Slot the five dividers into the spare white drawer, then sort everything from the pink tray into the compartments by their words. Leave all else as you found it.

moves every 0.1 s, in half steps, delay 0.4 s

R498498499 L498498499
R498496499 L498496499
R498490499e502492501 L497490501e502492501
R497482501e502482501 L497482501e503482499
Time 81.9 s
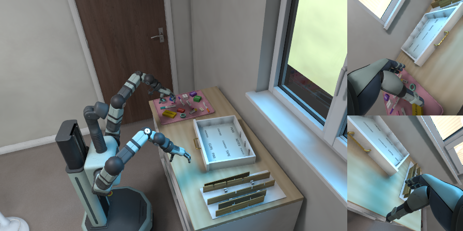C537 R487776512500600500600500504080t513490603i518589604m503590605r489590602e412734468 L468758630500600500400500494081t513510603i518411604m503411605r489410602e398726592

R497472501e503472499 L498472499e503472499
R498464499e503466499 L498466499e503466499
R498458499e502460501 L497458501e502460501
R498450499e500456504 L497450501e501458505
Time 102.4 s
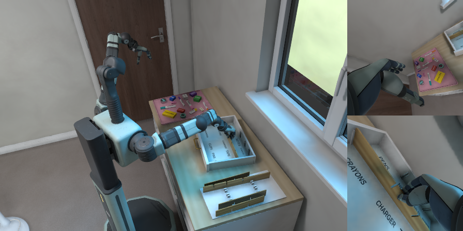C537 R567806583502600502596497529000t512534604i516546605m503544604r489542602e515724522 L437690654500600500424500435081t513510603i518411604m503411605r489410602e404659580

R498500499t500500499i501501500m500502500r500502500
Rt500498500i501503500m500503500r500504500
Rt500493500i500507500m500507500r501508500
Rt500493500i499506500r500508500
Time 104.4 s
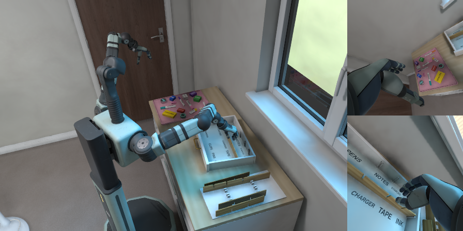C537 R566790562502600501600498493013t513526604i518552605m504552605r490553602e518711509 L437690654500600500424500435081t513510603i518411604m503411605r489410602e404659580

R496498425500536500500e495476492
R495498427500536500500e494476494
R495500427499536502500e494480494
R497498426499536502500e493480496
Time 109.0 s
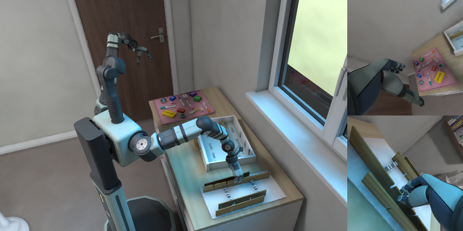C537 R565805495500600499535499406000t513532604i517545605m504544605r489541603e520706499 L437690654500600500424500435081t513510603i518411604m503411605r489410602e404658580

R496418507498498499500
R496414519498492499500
R492444544500480500500
R490480568501468498500
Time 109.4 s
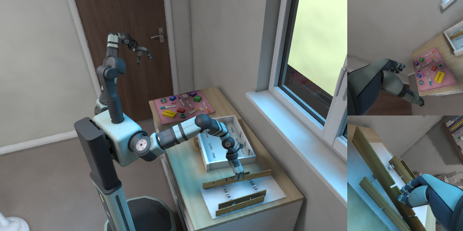C537 R565795495500600499535499406000t513532604i517545606m504543605r490540603e518699497 L437690654500600500424500435081t513510603i518411604m503411605r489410602e404658580

R488496579501464498500
R488498579501462498500
R488500579501462498500
R486498578503464499500
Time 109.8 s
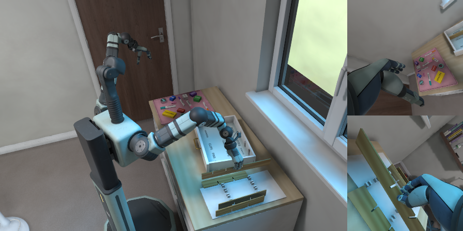C537 R564783504501600499548499412000t513532604i517545606m504543605r490540603e513691499 L437690654500600500424500435081t513510603i518411604m503411605r489410602e404658580

R484498577503464499500
R485498575501462498500
R484500574501462498500
R482498573503464499500
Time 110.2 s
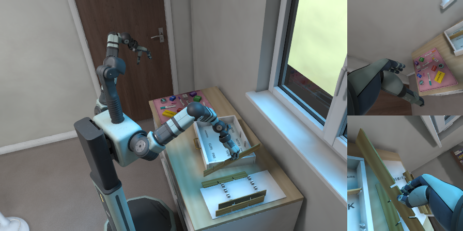C537 R562783522502600501571499429000t513532604i517545606m504543605r490540603e510689506 L437690654500600500424500435081t513510603i518411604m503411605r489410602e404658580

R479498571503464499500
R477498570503462499500
R478498568503462499500
R476498567503464499500
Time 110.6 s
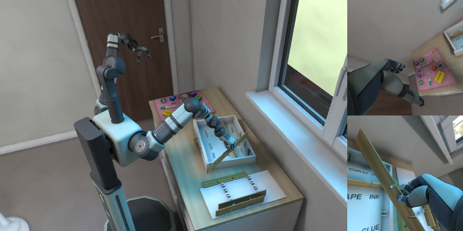C537 R558783539502600502588499452000t513532604i517545606m504543605r490540603e507688512 L437690654500600500424500435081t513510603i518411604m503411605r489410602e404658580

R473498565503464499500
R473498565503464499500
R473498565502464501500e496506511
R472498562502462501500
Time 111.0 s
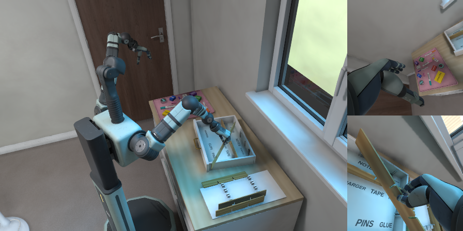C537 R554783555502600504598499479000t513532604i517545606m504543605r490540603e504687517 L437690654500600500424500435081t513510603i518411604m503411605r489410602e404658580

R471498560503464499500
R473498556503468499500
R480504542500476500500
R487506525500484500500
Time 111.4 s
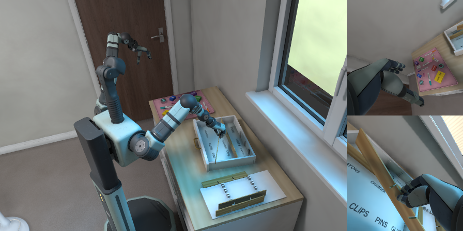C537 R548783570500600505600500508000t513532604i517545606m504543605r490540603e503688520 L437690654500600500424500435081t513510603i518411604m503411605r489410602e404659580

R494504510
R499500502503498499500
hold
hold
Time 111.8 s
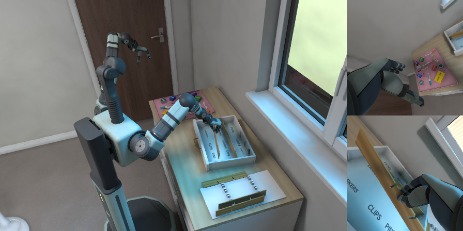C537 R543784579499600506597499526000t513532604i517545606m504543605r490540603e501689522 L437690654500600500424500435081t513510603i518411604m503411605r489410602e404659580

hold
hold
hold
hold
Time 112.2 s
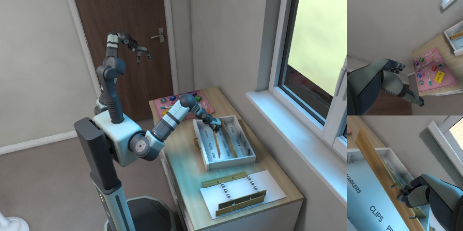C537 R543784580499600507596499527000t513532604i517545606m504543605r490540603e502689522 L437690654500600500424500435081t513510603i518411604m503411605r489410602e404659580

R499498497t499508498i500493497m500499500r500498499
hold
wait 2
R501500498499496497500
R502502501500492493500
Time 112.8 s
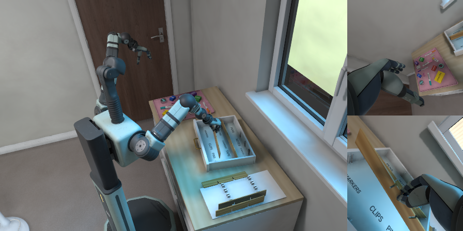C537 R544784580499600507596499527000t513531604i518545605m504543605r490540603e502689522 L437690654500600500424500435081t513510603i518411604m503411605r489410602e404659580

R502502504501490491500
R502502504502490492500
hold
hold
